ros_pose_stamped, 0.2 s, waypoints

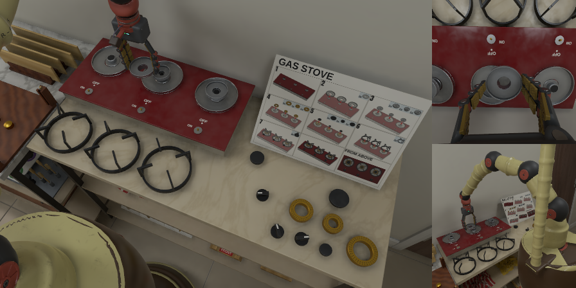R 707 187 1013, -1 0 -100, -5 100 0, 84. Base. Camera 111 -328 1790, 46 20 -87, 38 -92 -1
pose: {position: {x: 0.7065, y: 0.1871, z: 1.0133}, orientation: {x: 0.023, y: -1.000, z: 0.002, w: 0.003}}
gripper: {position: 0.0839}
base: {forward: 0.0000, left: 0.0000, turn_left: 0.000}

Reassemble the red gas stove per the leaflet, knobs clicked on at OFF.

pose: {position: {x: 0.7175, y: 0.2418, z: 1.0121}, orientation: {x: 0.015, y: -1.000, z: -0.001, w: -0.001}}
gripper: {position: 0.0744}
